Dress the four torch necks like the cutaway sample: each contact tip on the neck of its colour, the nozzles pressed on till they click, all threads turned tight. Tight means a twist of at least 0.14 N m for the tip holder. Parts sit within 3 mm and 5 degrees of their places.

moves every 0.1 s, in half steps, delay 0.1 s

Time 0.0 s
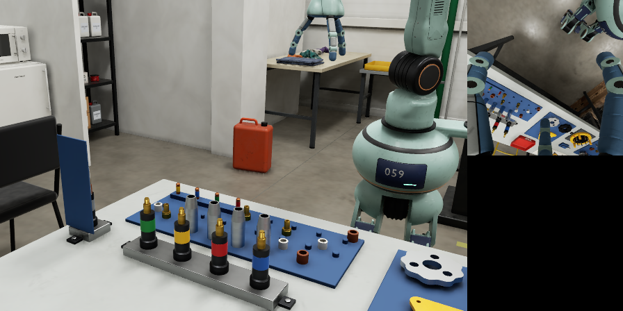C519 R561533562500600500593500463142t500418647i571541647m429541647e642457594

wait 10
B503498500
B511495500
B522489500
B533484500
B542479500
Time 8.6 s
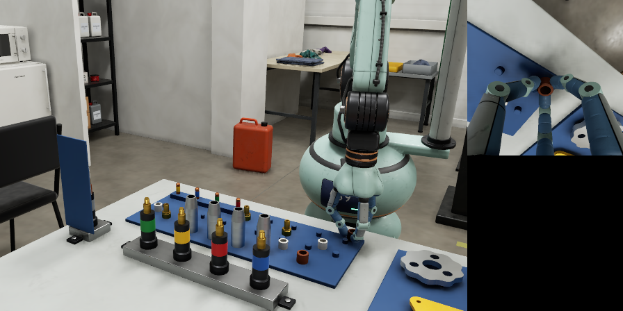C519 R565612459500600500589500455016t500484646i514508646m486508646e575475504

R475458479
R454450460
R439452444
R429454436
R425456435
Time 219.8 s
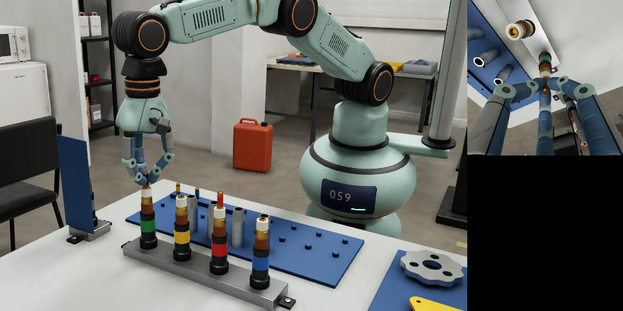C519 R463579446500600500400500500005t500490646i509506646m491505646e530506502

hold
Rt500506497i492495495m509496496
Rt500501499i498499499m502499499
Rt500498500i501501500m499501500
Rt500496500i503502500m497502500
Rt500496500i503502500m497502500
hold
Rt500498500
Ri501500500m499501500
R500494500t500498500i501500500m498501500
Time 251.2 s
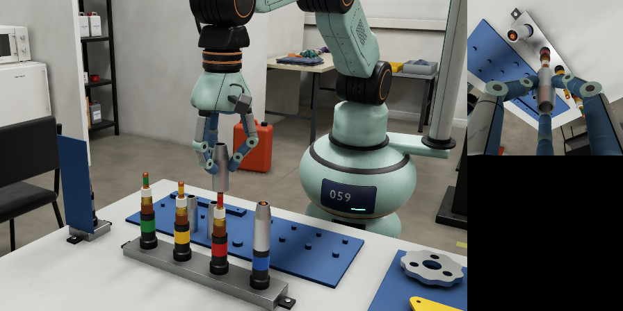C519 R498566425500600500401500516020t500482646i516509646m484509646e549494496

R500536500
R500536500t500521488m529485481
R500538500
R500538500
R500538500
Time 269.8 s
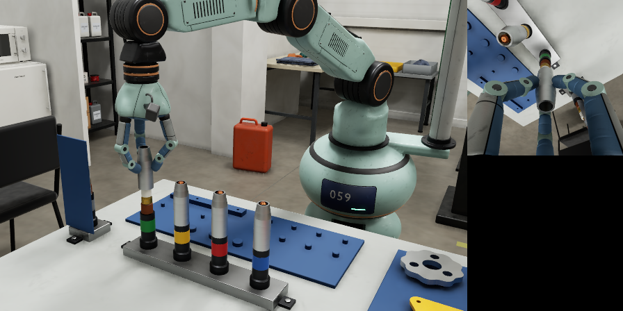C519 R463574446500600500401500516020t500482645i516510646m485509646e530506502

R500538500
R500532500
R500526500
R500522500
R500526500
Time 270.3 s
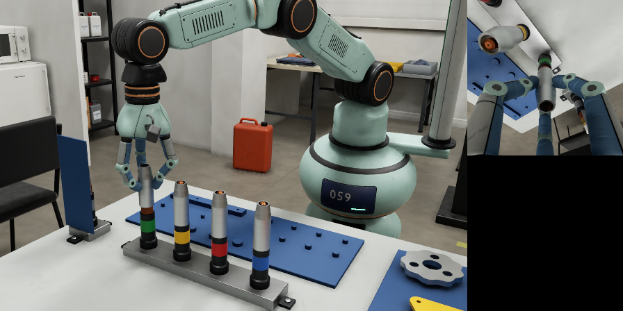C519 R463582446500600500401500516020t500482645i516510646m485509646e529507501

R500522500
R500524500
R500526500
R499522498
hold
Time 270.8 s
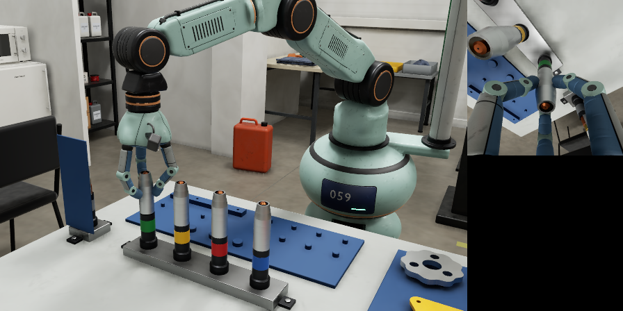C519 R463586446500600500401500516020t500482645i516510645m485509645e529507501

R500512500m526485483
R500506500
R500500500
R500496500
R500494500
R500492500
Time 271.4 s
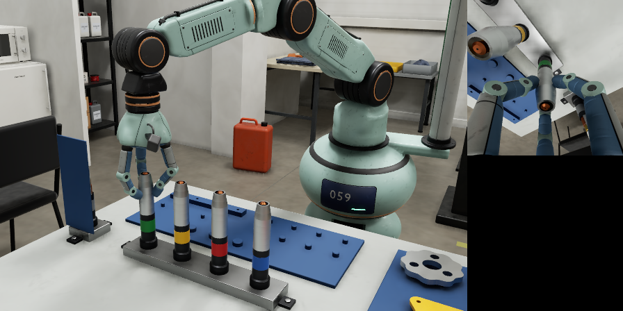C519 R463585446500600500401500516020t500482645i516510646m485509646e529508501

hold
hold
R501498502
hold
R500498500
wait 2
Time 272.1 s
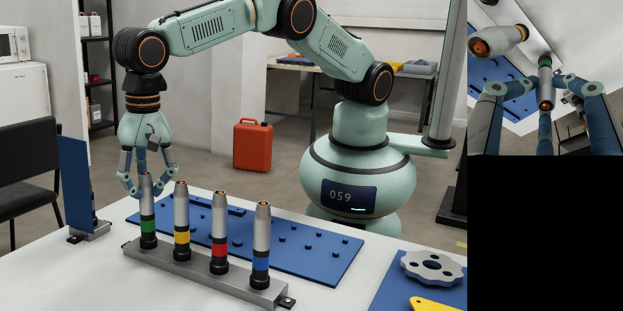C519 R463585446500600500401500516020t500482645i516510646m485509646e529507501

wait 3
R501500502t500515493i480489488m519489488
Rt500504498i494496497m506496497
Rt500499500i501500500m499500500
R500500500t500497500i503502500m497502500
Rt500497500
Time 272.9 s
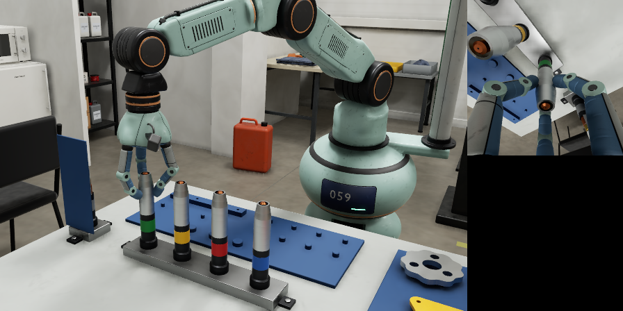C519 R463585446500600500401500516023t500481646i518510646m484509646e529507501

hold
Rm498501500
Rt500498500i501501500m497501500
R500496500t500492501i507504501m492504501
R500482500t500492501
R500462500
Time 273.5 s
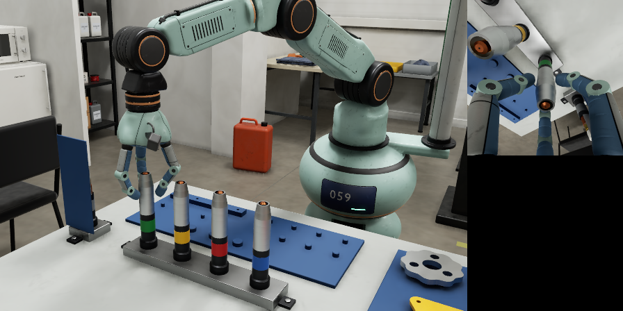C519 R463585446500600500401500516037t500474646i523514646m477513646e529507501

R504438505t500497500
R510424515m499501500
R522424539
R533436559
R540448568
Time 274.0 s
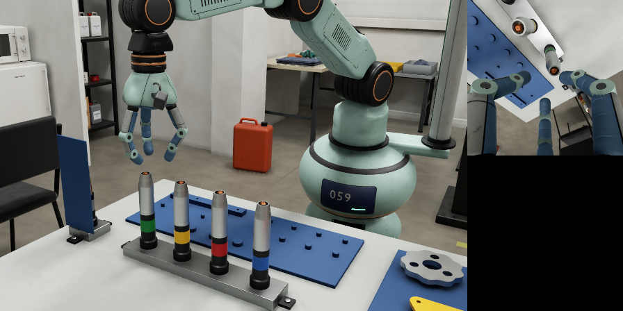C519 R467567451500600500401500516045t500469646i526516647m473515647e533498505

R540462568
R532476551
R518488532
R506496513
R501500504
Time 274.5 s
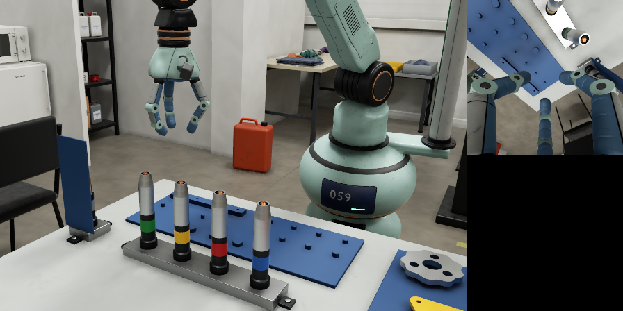C519 R475560465500600500401500516046t500469646i526516647m473515647e544481516

hold
hold
hold
hold
hold
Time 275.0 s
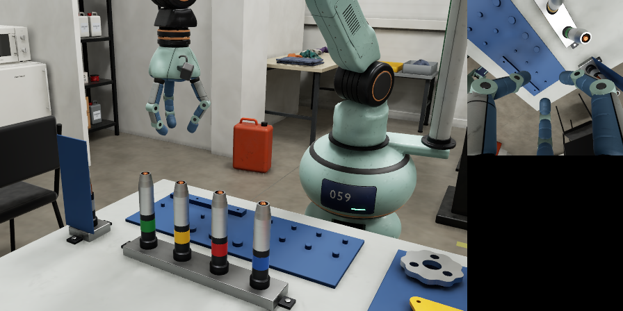C519 R475560465500600500401500516046t500469646i526516647m473515647e544480516

hold
hold
hold
hold
hold
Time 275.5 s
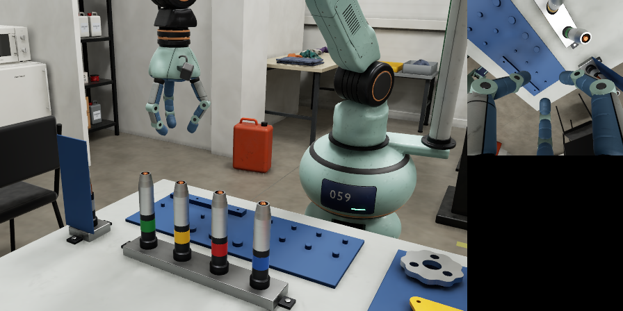C519 R475560465500600500401500516046t500469646i526516647m473515647e544480516

done
